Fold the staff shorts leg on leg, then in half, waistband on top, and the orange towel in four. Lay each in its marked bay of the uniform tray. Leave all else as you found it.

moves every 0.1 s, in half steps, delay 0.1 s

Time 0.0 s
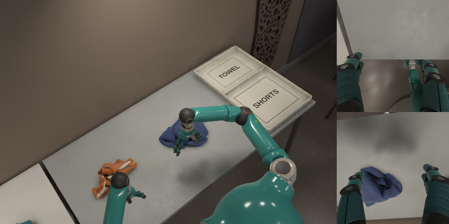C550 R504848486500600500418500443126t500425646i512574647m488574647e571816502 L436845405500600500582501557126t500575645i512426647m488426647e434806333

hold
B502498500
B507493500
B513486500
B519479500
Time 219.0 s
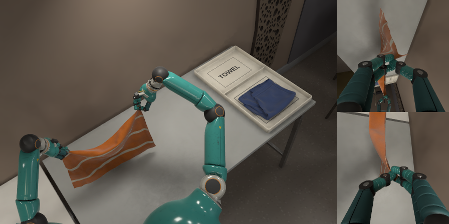C550 R448795505449586496445470578000t500499642i512504645m488505645e534788485 L368795449516588544439474574000t500501641i512495645m488499643e360789364

B500497500
B500493500
L504498502 B500489500
B499485500
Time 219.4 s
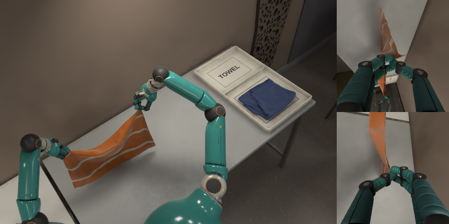C550 R450795507449586497445470578000t500499642i512504645m488505645e536788487 L369795450516588545439474574000t500501641i512495645m488499643e363789365

B499480500
B499477500
L501500502 B499474500
B499471500
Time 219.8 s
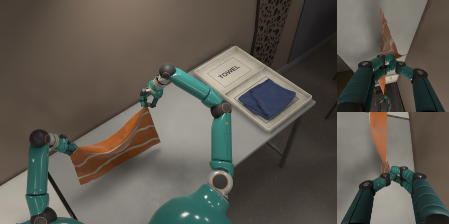C550 R458795512449586497445470578000t500499642i512504645m488505645e545788492 L378794456516588545439474574000t500501641i512495645m488499643e371789371

B499468500
B499466499
B499464499
R501500502 B499463500
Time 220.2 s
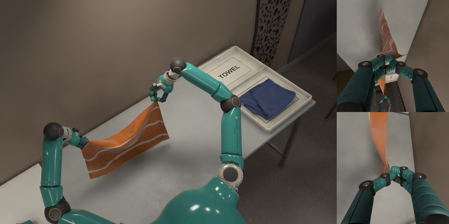C550 R471795520449586497445470578000t500499642i512504645m488505645e557788500 L390795464516588544439474575000t500501641i512495645m488499643e383789379

B499462500
B499462500
B499463500
B499463500
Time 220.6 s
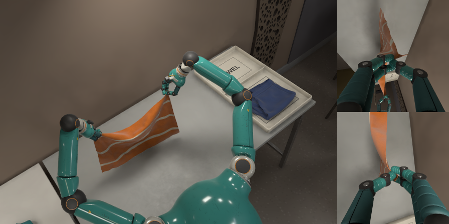C550 R484795530449586496445470578000t500499642i512504645m488505645e571788510 L404795473516588544439474575000t500501641i512495645m488499643e397789388

B499464499
B499466499
B499468500
B499471500
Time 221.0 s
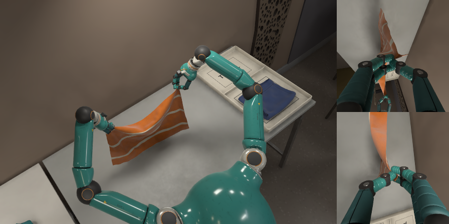C550 R497795538448586497445470578000t500499642i512504645m488504645e584788518 L417794482516588544439474575000t500501641i512495645m488499643e409789397

B499474500
B500477500
B500480500
B499484500
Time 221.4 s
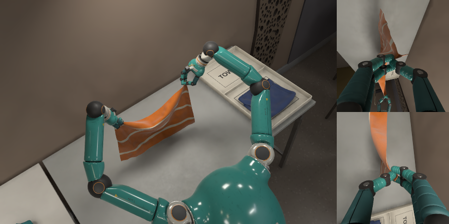C550 R506795544448586497445470578000t500499642i512504645m488504645e592788524 L425794488516588544439474575000t500501641i512495645m488499643e418789403

B499488500
B500493500
hold
hold
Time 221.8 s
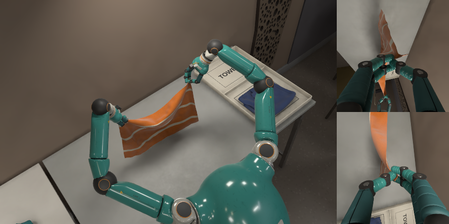C550 R509795546448586497445470578000t500499642i512504645m488504645e595788526 L428794490516588544439474575000t500501641i512495645m488499643e421789405

hold
hold
hold
hold
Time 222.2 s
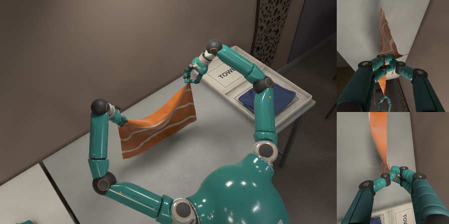C550 R508795546449586497445470578000t500499642i512504645m488504645e595788526 L428794489516588544439474575000t500501641i512495645m488499643e420789405

Lt500484490
hold
hold
hold
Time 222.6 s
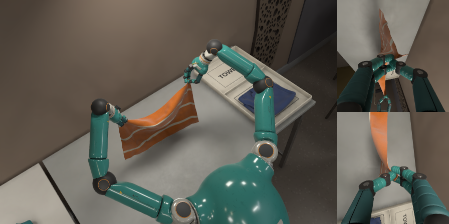C550 R509795546449586497445470578000t500499642i512504645m488504645e595788526 L428795489516588544439474575000t500501641i512495645m488499643e421789405

hold
hold
R495500510501500502500 L491502508501500502500
R489500523504500502500 L483504517504500502500
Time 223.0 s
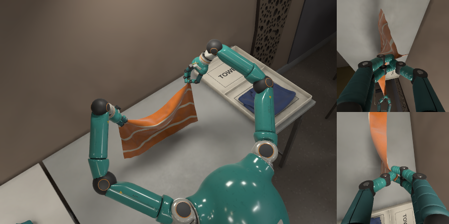C550 R508795547448585497445470578000t500499642i512504645m488504645e595788526 L427795490516588545439473575000t500501641i512495645m488499643e421789405

R482502534505500503500 L476508527505500503500
R479502540507500505500 L468508531507500505500
R482502543507500505500 L465508533507500505500
R480500541507500505500 L467508535507500505500
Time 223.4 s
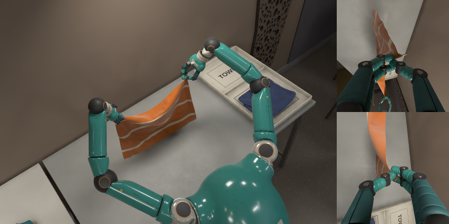C550 R504795555446584500446465577000t500499642i512504645m488504645e590789526 L421796497514586549440468573000t500501641i512495645m488499643e421790409

R479500543507500505500 L468508533507498505500
R479502543507500505500 L467508532508498506500
R479500543508502503500 L467508532508500506500
R479500543508502503500 L468510533505500506500
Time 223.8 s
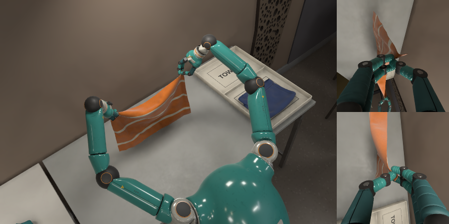C550 R499795565443582505448459575000t500499642i512504645m488505645e583789526 L413798505510584554441462571000t500501641i512495645m488499643e423791413

R479500543507500505500 L468508533505500506500
R480502541507500505500 L467506532507500505500
R482500537507500505500 L470506529507498505500
R485500532507500505500 L476506524505498503500
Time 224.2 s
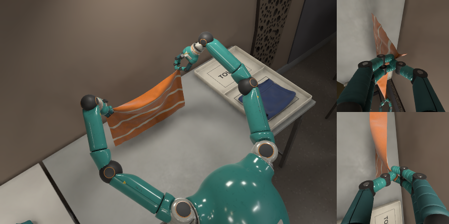C550 R495795573441580508448455573000t500499642i512504645m488505645e576788525 L407799511508582556442458570000t500501641i512495645m488499643e425792419

R489500523 L482504519505500503500
R492500518504502502500 L486502512
L494502505
R500500503
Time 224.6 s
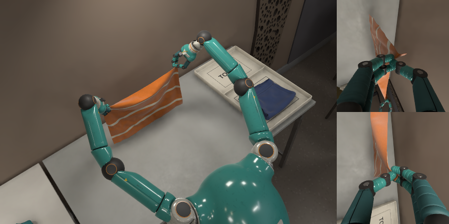C550 R493795577440579510450452572000t500499642i512504645m488504645e572788524 L404800514507581558443455569000t500501641i512495645m488499643e427792422

L500500500
hold
hold
hold
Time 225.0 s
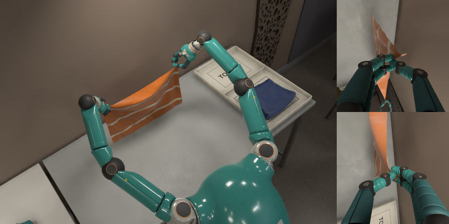C550 R493796577440579510450452572000t500499642i512504645m488504645e572788525 L404800514507581558443455569000t500501641i512495645m488499643e427792422

hold
hold
hold
hold
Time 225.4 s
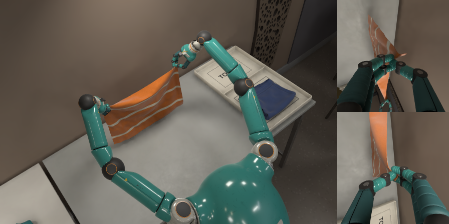C550 R493796577440579510450452572000t500499642i512504645m488504645e572788525 L404800514507581558443455569000t500501641i512495645m488499643e427792422

hold
hold
hold
hold
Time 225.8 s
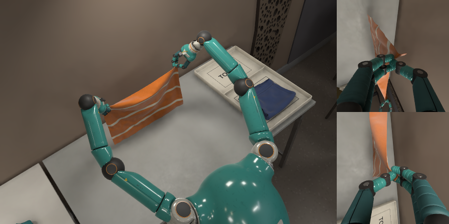C550 R493796577440579510450452572000t500499642i512504645m488504645e572788525 L404800514507581558443455569000t500501641i512495645m488499643e427792422

hold
hold
hold
hold
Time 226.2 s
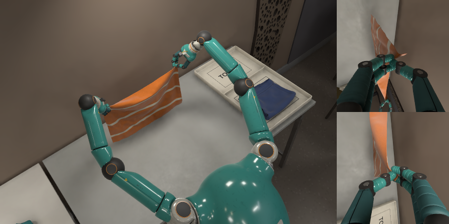C550 R493796577440579510450452572000t500499642i512504645m488504645e572788525 L404800514507581558443455569000t500501641i512495645m488499643e427792422

hold
hold
hold
hold
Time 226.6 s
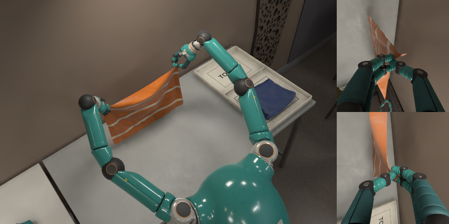C550 R493796577440579510450452572000t500499642i512504645m488504645e572788525 L404800514507581558443455569000t500501641i512495645m488499643e427792422

hold
hold
hold
hold
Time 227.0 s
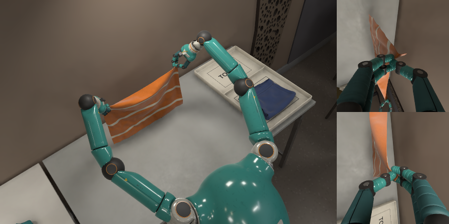C550 R493796577440579510450452572000t500499642i512504645m488505645e572788525 L404800514507581558443455569000t500501641i512495645m488499643e427792422

hold
hold
hold
hold
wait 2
